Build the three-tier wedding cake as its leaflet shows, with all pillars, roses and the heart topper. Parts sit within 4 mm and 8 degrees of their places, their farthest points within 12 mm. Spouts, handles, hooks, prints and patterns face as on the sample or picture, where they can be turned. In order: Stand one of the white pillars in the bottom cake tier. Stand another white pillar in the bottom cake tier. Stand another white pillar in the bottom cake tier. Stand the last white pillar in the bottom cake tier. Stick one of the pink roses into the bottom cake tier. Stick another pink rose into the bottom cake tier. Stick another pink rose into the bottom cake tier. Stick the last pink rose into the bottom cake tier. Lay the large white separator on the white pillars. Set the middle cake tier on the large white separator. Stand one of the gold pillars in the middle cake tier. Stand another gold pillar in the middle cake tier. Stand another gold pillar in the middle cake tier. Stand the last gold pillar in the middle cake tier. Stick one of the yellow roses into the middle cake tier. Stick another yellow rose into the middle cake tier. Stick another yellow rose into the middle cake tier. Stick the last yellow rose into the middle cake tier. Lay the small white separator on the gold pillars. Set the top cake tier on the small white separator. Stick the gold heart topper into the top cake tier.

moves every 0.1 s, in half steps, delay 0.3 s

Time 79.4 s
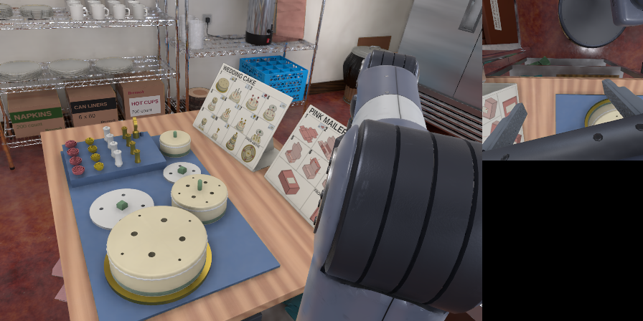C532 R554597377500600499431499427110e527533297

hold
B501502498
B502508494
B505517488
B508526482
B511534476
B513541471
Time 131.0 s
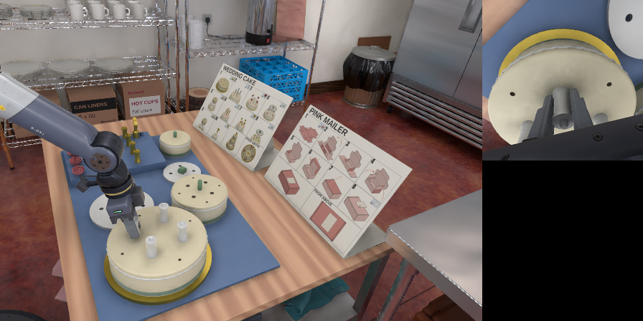C532 R448659416519598503484500599023e372546402

R496502495501500502512
hold
R498502496
hold
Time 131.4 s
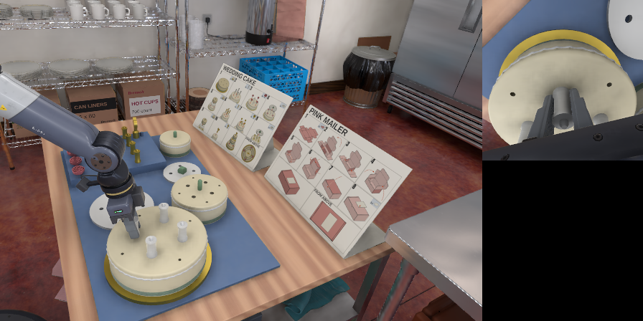C532 R447659416518598503484500599023e371546402

R500492496
R498474496
R498454496
R498436496
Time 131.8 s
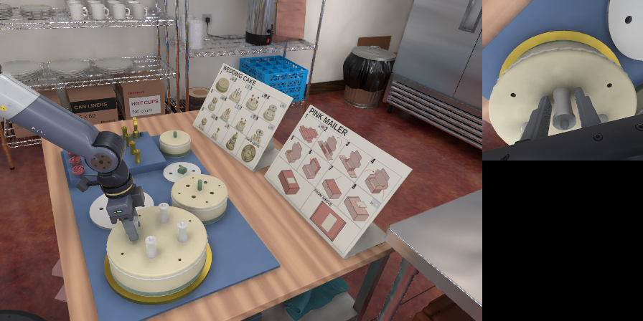C532 R447659416517598503484500599035e371546402

R495434503
R487448511
R472472529500494500512
R455494550501484497500
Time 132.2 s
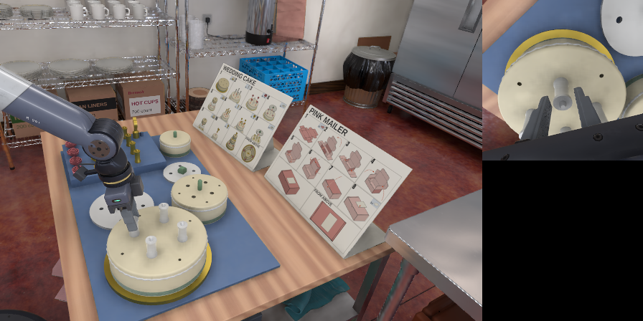C532 R447649416517598503484500599035e366543402

R442508564501474497500
R440516564501468497500
R442520564503464496500
R444520563505464496500
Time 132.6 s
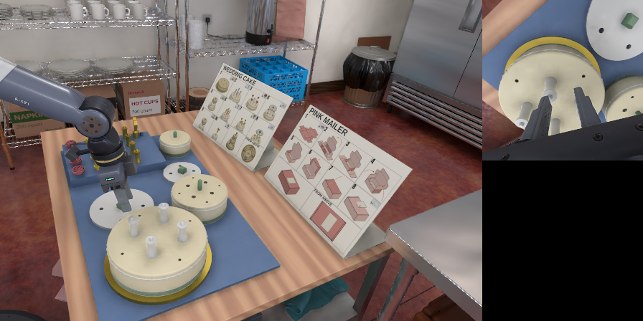C532 R441642423518598504479500598035e358539403

R444520563505464496500
R444518563503464496500
R444520563503462496500
R444520563505462496500
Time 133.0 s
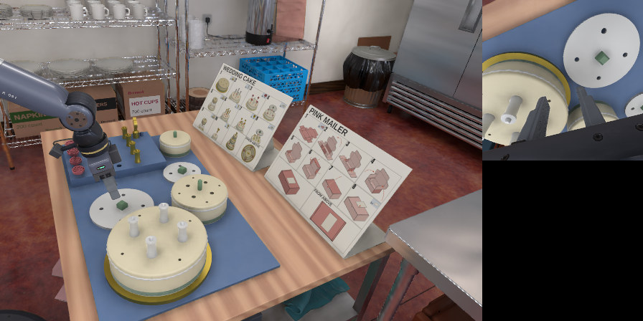C532 R429645438519598510455500589045e351537406

R444518563505464497500
R442518564505464497500
R442520564505462497500
R443518561505464497500
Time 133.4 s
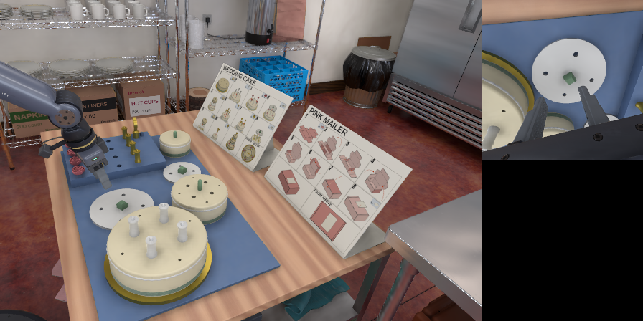C532 R417649452519597517432501573047e347536409

R442518564505464497500
R442518564506464499500
R440520564506462499500
R439522563504464500500
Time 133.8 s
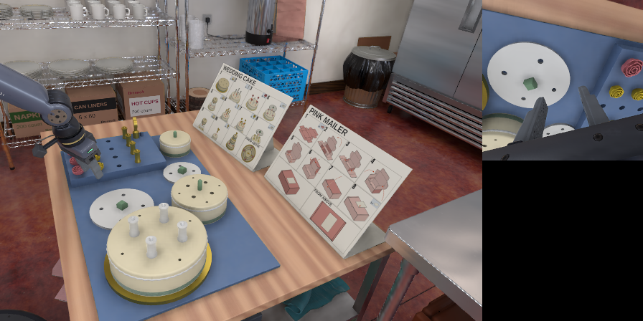C532 R404653467515596525414501551047e345536413

R441526562504470500500
R449534556504480500500
R460542541504488500500
R478548519
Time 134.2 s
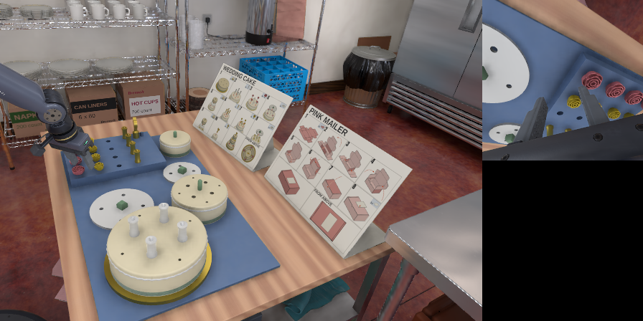C532 R391657482509595531403500526047e345537419

R493546503
R501536497500500500500
R500522496
hold
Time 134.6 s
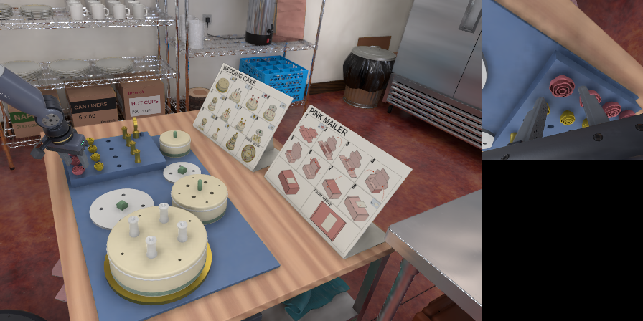C532 R383666492506594534401500516047e348541428

hold
hold
R499504494
R499506494500500500460
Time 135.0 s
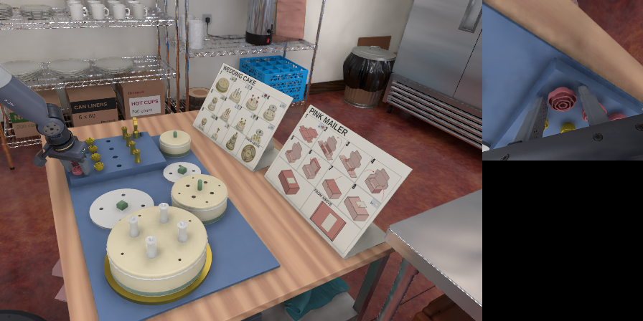C532 R383671492506594534401500516047e351543432

R499506494500500500460
R500502496500500500460
R500502496500500500462
hold
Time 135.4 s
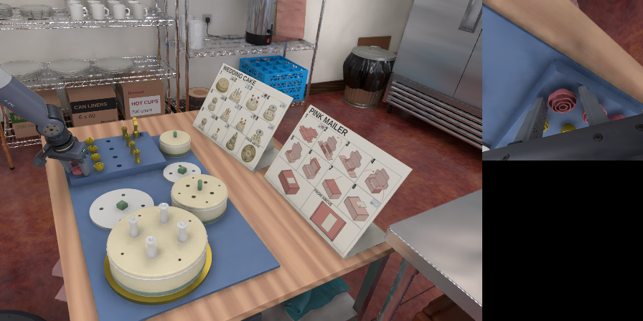C532 R383672492506594533401500516042e351543432

hold
R500498496
R500482496
R500464496
R505448491
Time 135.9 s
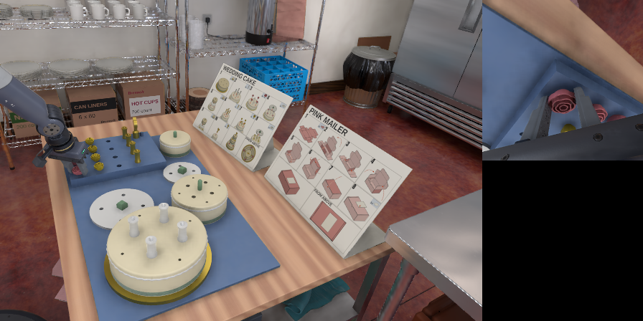C532 R383672492506594533401500516034e351543432

R514438482501502502500
R536440460501508502500
R557450439500514500500
R572464428500522500500
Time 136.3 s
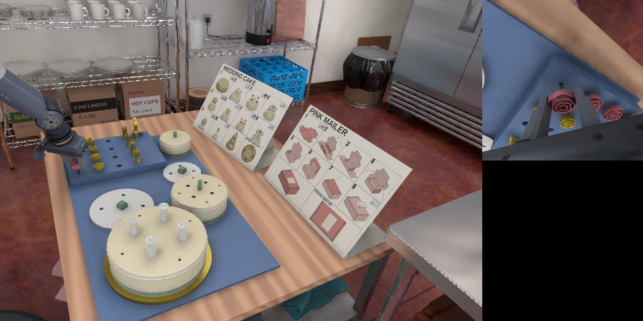C532 R383665491506594533401500516034e347540427

R576476423500532500500
R578484422500536500500
R576486423499536498500
R578486422499538498500
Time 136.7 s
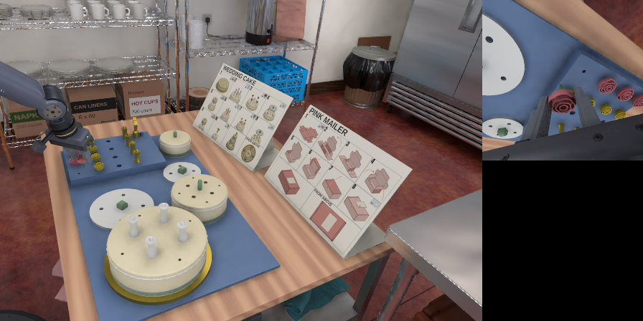C532 R394653480508594533404499526034e344537416

R575488422500538500500
R577488421500538500500
R575488422499538498500
R575488422500538500500
